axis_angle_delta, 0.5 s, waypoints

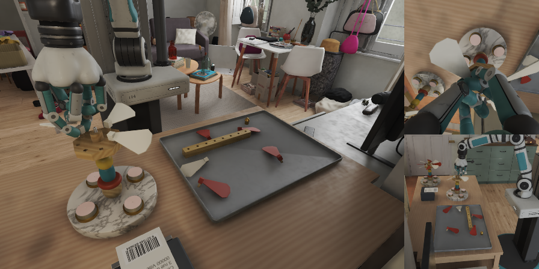R 537 -255 202, 8 -10 -99, 77 64 0, 25, tips 0 29 98, 12 -4 146, 5 -15 115, -4 -17 114, -12 -3 146. Base. Camera 959 -258 431, -68 47 -56, 55 83 3

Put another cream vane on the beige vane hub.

position: 0.0 0.0 -0.2; rotation: 0.36 0.06 0.93 0.2; gripper: 3.2; thumb: 0.0 -0.1 0.2; index: 1.0 -0.3 0.0; middle: -1.7 -0.2 -2.0; ring: 1.7 -0.1 -1.8; little: -1.0 -0.3 0.0
base: 0.0 0.0 0.0
